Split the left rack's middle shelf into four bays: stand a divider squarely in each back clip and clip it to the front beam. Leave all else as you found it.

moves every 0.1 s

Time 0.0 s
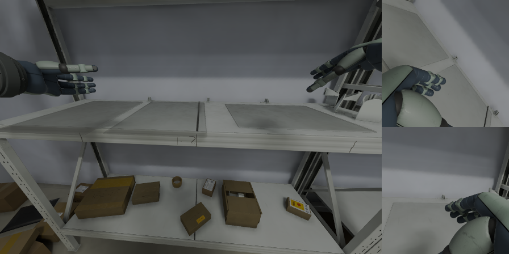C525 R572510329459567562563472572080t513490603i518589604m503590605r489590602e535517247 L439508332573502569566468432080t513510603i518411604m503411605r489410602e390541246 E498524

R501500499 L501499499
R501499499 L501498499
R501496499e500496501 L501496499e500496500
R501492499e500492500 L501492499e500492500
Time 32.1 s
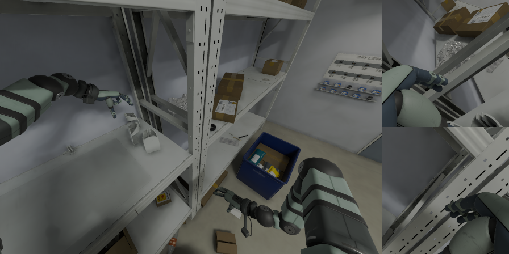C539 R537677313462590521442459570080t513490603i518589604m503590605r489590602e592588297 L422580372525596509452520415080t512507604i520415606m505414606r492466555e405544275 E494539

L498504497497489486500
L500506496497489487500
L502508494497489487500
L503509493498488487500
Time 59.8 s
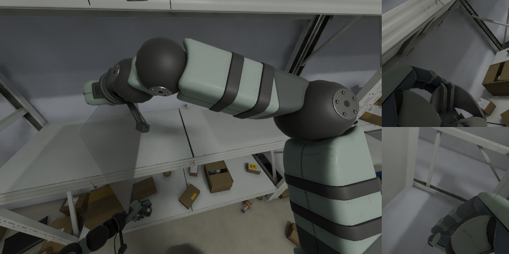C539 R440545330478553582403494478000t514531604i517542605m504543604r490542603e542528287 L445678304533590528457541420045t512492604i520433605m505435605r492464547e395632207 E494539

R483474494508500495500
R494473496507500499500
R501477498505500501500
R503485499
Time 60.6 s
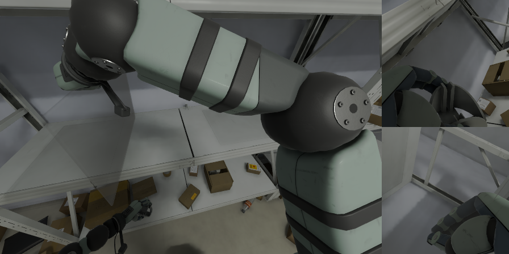C539 R435535329480546586403500478000t516532604i517543605m504542604r491540602e534524279 L446678304534590528457541420045t512492604i520433605m505435605r492464547e395632207 E494539

B504491499
B509477498
B514464498
Rt498530483r500495497 B516459497
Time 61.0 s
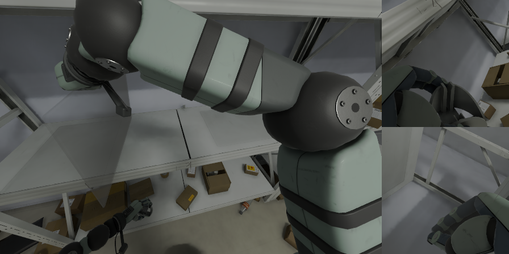C539 R436535330480546586403501477000t516533604i517544605m504542604r491539601e538524282 L448678305534590528457541420045t512492604i520433605m505435605r492464547e398632209 E494539

B515463497
R501498497 B510475498
Rt497530483 B504490500
Rt497532482i499483491
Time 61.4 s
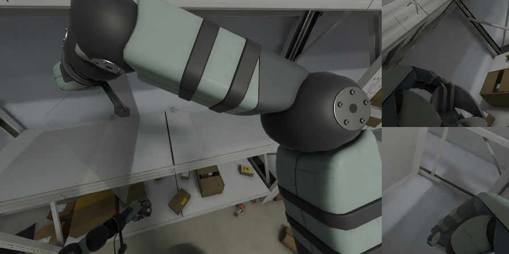C540 R435534329480547586403499478000t514531604i517541605m504542604r489542602e529524277 L443678302533590528457540419045t512492604i520433605m505435605r492464547e391632204 E494539

hold
Ri499485492r502492496
hold
Rt497530482i498481490
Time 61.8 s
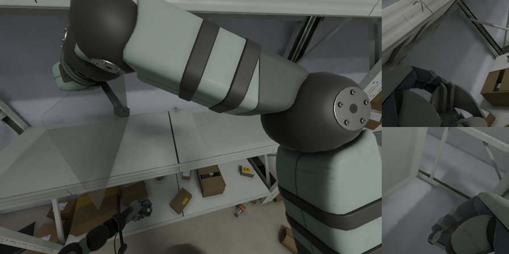C539 R435535329480546586403500477000t515533604i518545606m504542604r491539601e535524281 L446678304534590528457541420045t512492604i520433605m505435605r492464547e397632208 E494539

Rt496529483i498479489m500494496r500497498
hold
Ri498482490
Rt497531482i498484492r501493496
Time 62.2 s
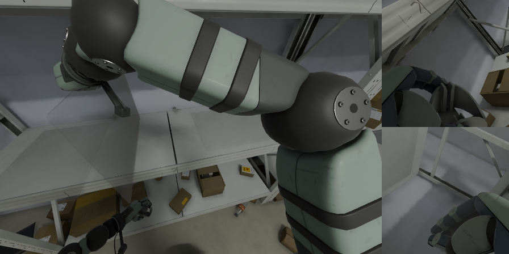C539 R435535329480546586403500478000t513531604i518542605m503543604r489543602e533524279 L445678304533590528457541420045t512492604i520433605m505435605r492464547e395632207 E494539

R504499500500500500500 L501499499
R511499506
R518499512
R524499518i498481490m501494497r501497499
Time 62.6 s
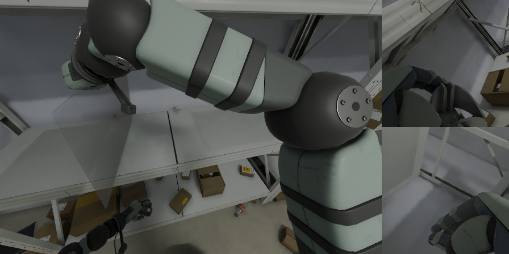C539 R439535332480548586403500477000t514533604i518544606m503542603r490540601e537524281 L446678304533590528457541420045t512492604i520433605m505435605r492464547e395632207 E494539

R528500521
R529501522
R529500522502499500500
R528500522t496531483i498483491r501494497
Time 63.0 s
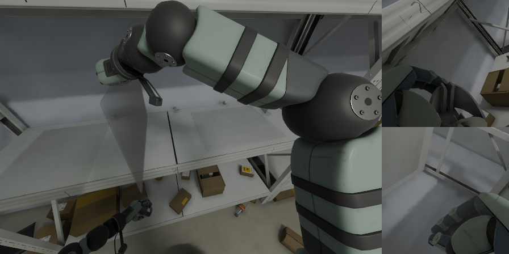C539 R450536342480548586403501477000t514532604i518543605m504543604r490542602e546526285 L445678304533590528457541420045t512492604i520433605m505435605r492464547e395632207 E494539

R528500522e520510512
R529501522
R529501523
R529500523501499501500
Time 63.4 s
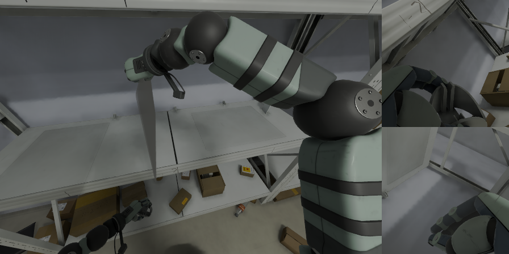C539 R462537353480548586403501477000t514532604i518543605m504543604r490541602e554530289 L445678304533590528457541420045t512492604i520433605m505435605r492464547e395632207 E494539

R529499522
R529499522
R528500522
R529500522502500500500
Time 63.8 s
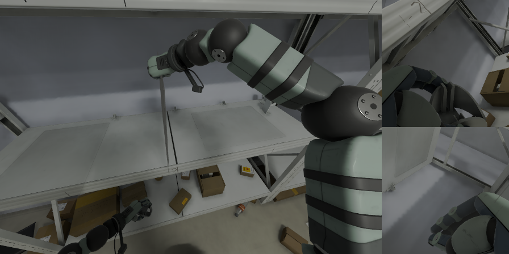C539 R473538364479548585403500476000t514532604i519543605m504543604r490541602e561533291 L445678304533590528457541420045t512492604i520433605m505435605r492464547e395632207 E494539

R529500522
R529499522
R526500521502499501500e506510507
R520499515e503509507
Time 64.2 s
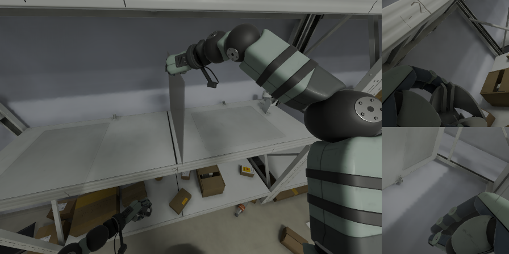C539 R485539374479548585403501475000t514532604i519543605m504543604r490541602e564536293 L445678304533590528457541420045t512492604i520433605m505435605r492464547e395632207 E494539

R513499508
R506499501
R502500498
R501500497
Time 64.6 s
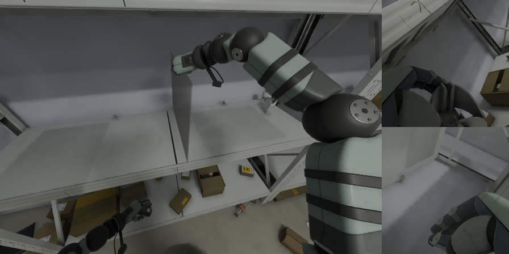C539 R488540377478547585403501475000t514532604i519543605m504543604r490542602e565537294 L445678303533590528457541420045t512492604i520433605m505435605r492464547e395632206 E494539

R501500498
R501500498
hold
Rt496531482m500493496r501496498
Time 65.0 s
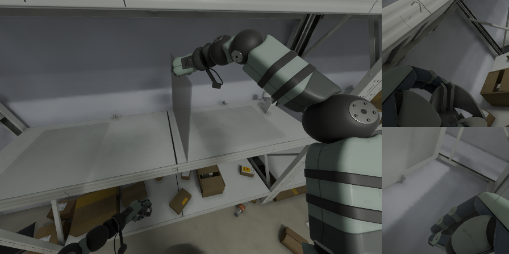C539 R488541377478548585403501475000t514532604i519543605m504543604r490541602e565537294 L445678303533590528457541420045t512492604i520433605m505435605r492464547e395632206 E494539

hold
hold
hold
R502494498
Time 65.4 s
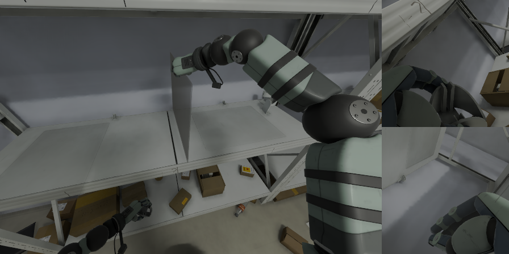C539 R488541377478547585403501475000t513532604i519543605m503543604r490542602e565537294 L445678303533590528457541420045t512492604i520433605m505435605r492464547e395632207 E494539

R502491498
R503493497503500499500
R504496497504500498500
R505498498504501498500
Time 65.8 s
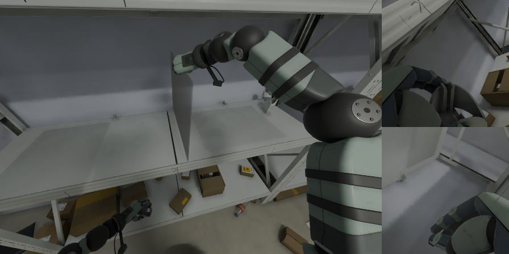C539 R489540377479546586403503475000t513532604i519543605m503543604r490542602e565536293 L445678303533590528457541420045t512492604i520433605m505435605r492464547e395632207 E494539

R505499499504501499500
R504500498
R503501498
hold
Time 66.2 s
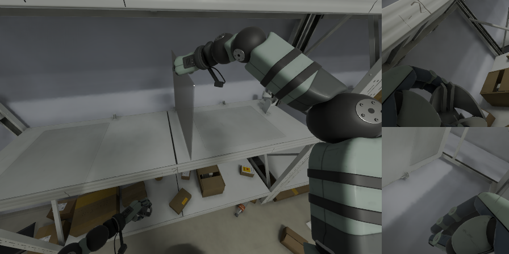C539 R490540377481545587403505476000t513532604i519543605m503543604r490542602e566536293 L445678303533590528457541420045t512492604i520433605m505435605r492464547e395632207 E494539

R500500497
Rt495531482r500497499
R501499498
R502498498
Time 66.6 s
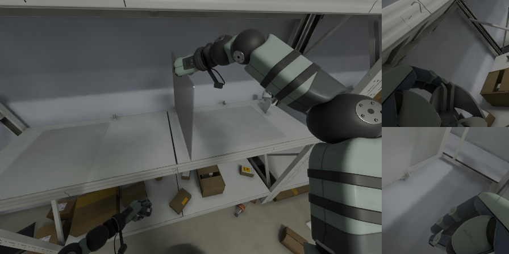C539 R490541377480545587403505476000t513532604i519543605m503543604r490542602e566537293 L445678303533590528457541420045t512492604i520433605m505435605r492464547e395632207 E494539

Rr501495498
hold
hold
R500496499501500500500
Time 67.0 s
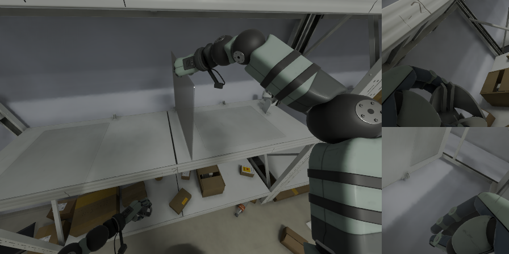C539 R490541377480545587403505476000t512532604i519543605m503543604r490542602e566537293 L445678303533590528457541420045t512492604i520433605m505435605r492464547e395632207 E494539

R499495501
R498495502500500500500
R499495503
R500498501
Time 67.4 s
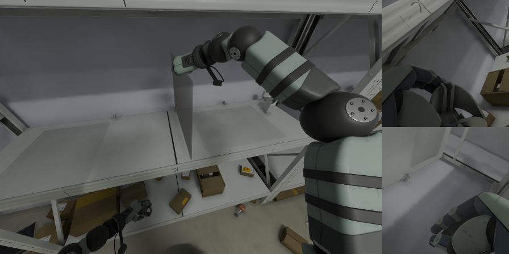C539 R489541379481547586403505476000t512532604i519543605m503543604r490542602e562536294 L445678303533590528457541420045t512492604i520433605m505435605r492464547e395632207 E494539

R502500499
R502501498
R502501497 Lt505464490i499517498
R502501498501500500500t498531482m501492495r500496498
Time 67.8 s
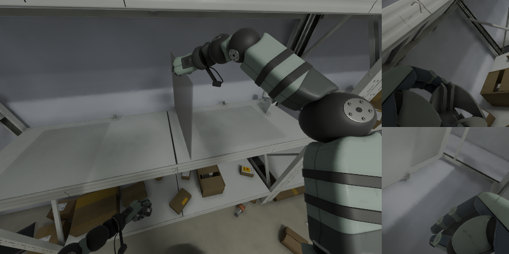C539 R489542379481547586403505476000t512532604i519543605m503543604r490542602e563536294 L445678303533590528457541420045t513492604i520433605m505435605r492464547e395632207 E494539

R502501498
hold
R501499498
hold
hold
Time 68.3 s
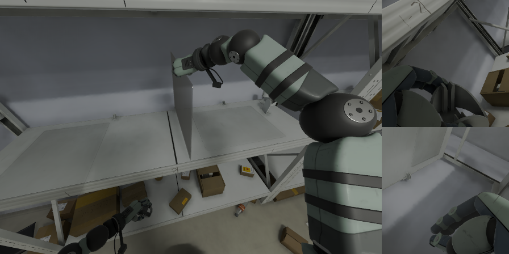C539 R489542379481547586403505476000t512532604i519543605m505543604r490542602e563537294 L445678304533590528457541420045t515492604i520432606m505435605r492464547e395632207 E494539

Lt501464490
hold
R502499498
R503499498
hold
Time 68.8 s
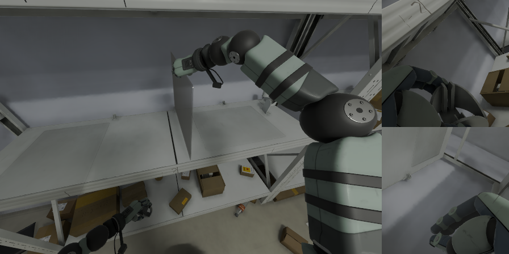C539 R489543379481547586403505476000t512532604i519543605m505543604r490542602e564537294 L445678304533590528457541420045t514492604i520433606m505435605r492464547e395632207 E494539

hold
hold
R501496498501500500500
R501494498t499531482
R502495497
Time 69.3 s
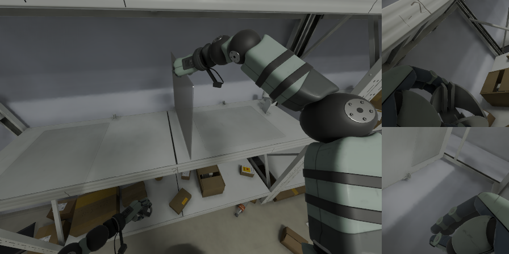C539 R489542379481546586403505476000t512532604i519543605m505543604r490542602e563537294 L445678304533590528457541420045t514492604i520433606m505435605r492464547e395632207 E494539

R504496497
R505497497 Lt501464490i499517497
R505497497
R505498497
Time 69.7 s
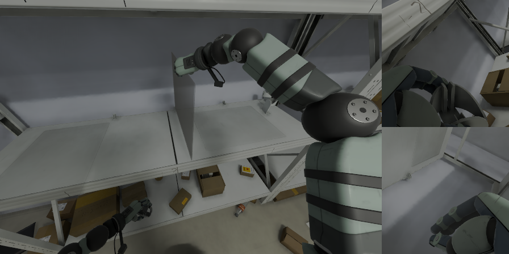C539 R490542379481547586403505476000t512532604i519543605m505543604r490542602e564536294 L445678303533590528457541420045t513492604i521433606m505435605r492464547e395632207 E494539

R504497497
R503497497
hold
hold
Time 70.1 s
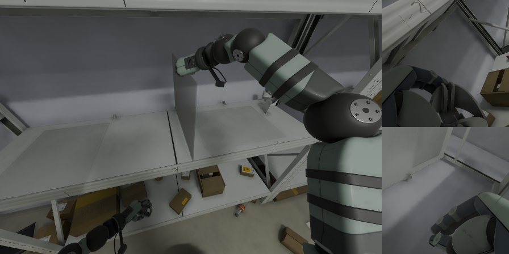C539 R491542379481547586403505475000t512532604i519543605m505543604r490542602e565536293 L445678303533590528457541420045t512492604i521433606m505435605r492464547e395632207 E494539

hold
R500499497t500531482m499491495
R498502498
R495502502501500501500
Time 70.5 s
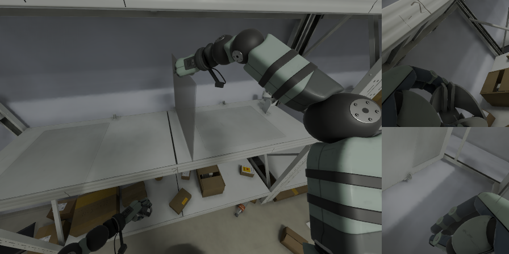C539 R491543379481547586403505476000t513532604i519543605m504543604r490542602e565537294 L445678303533590528457541420045t512492604i521433606m505435605r492464547e395632207 E494539

R492501505500501501500m500492496
R493500504500501500500
R496501501
R500501500m502494497
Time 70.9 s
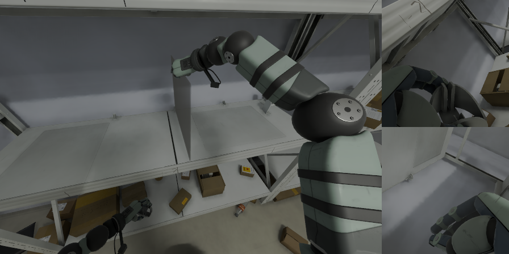C539 R488544381482549585403505476000t513532604i519543605m501543604r490542602e560537295 L445678303533590528457541420045t512492604i521433606m505435605r492464547e395632206 E494539

R502502499
R502502497
R502503496502500501500m501493496
hold
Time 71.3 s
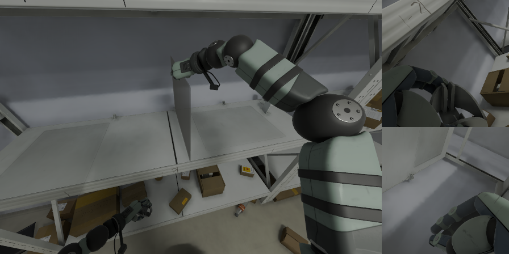C539 R488546381482548586403505477000t513532604i519543605m503543604r490542602e562538295 L445678303533590528457541420045t512492604i521433606m505435605r492464547e395632207 E494539

R501500497
R500499497501499501500
R501499498
hold
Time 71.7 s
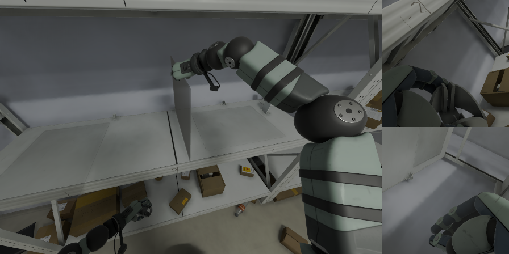C539 R488546381481548586403505476000t512532604i519543605m502543604r490542602e562538295 L445678304533590528457541420045t512492604i521433606m505435605r492464547e395632207 E494539

hold
Le491492506
L501499499e482484510
Le479481513
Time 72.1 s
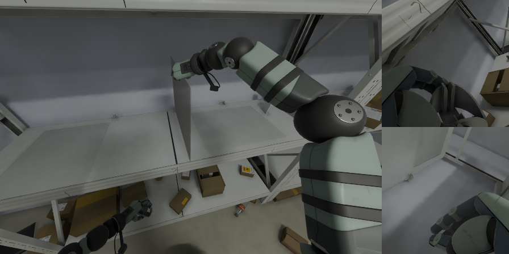C539 R488546381481548586403505476000t512532604i519543605m502543604r490542602e562538296 L445678304533590528457541420045t512492604i521433606m505435605r492464547e391629209 E494539

Le481481514
L501498499e483481515
Le485482516
R502500498t500528485i497484492r501497499 Le487484515
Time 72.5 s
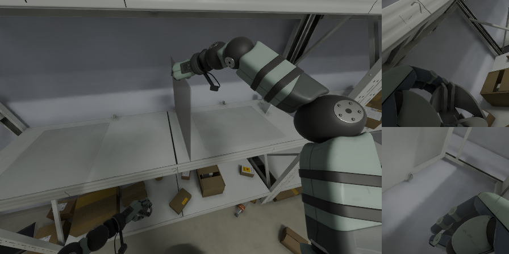C539 R488546381481548586403505476000t512532604i519543605m502543604r490542602e562538295 L445678304533590528457541420045t512492604i521433606m505435605r492464547e383620215 E494539

Rt499514495i499492497m501497499r500499500 L491498493501501501500
Rt500499500i499500500m500501500r499500500 L478496485501503503500e489477492
Ri499501500r500501500 L467495476502505505500e486464489
L460495472502506505500e480445501
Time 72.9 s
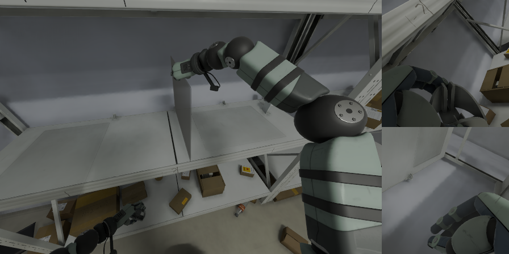C539 R488546381481548586403505476002t513530605i518544606m502544604r489543602e562538296 L436677298531591528452540422045t512492604i521433606m505435605r492464547e378608213 E494539

Rt500501500i500501500m500501500r500501500 L457494472502506506500e479432524
Rt500499500i501502500m500502500r500502500 L461494473502506506500e485431545
R502500500500500500500t500496499i501507500m499506500r500507500 L463493474503507506500t504464490i498517497e496443551
Rt500492499i500510500m500510501r500511500 L458489474505508507500e502457539
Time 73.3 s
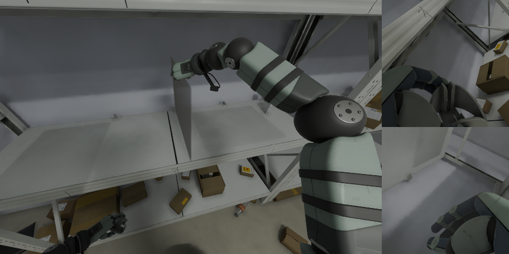C539 R488546381481548586403505476006t513528604i519547605m502546604r490546602e562538296 L418675287526592528442538428045t512492604i521433606m505435605r492464547e372580229 E494539

R502500498t500490500i499511500m501511501r500508499 L456486474507508508500e504469523
Rt500494501 L457485475508508509500e503480509
Rt500498500r500505500 L460484478509509510500
Rt500501500 L465482483510510510500
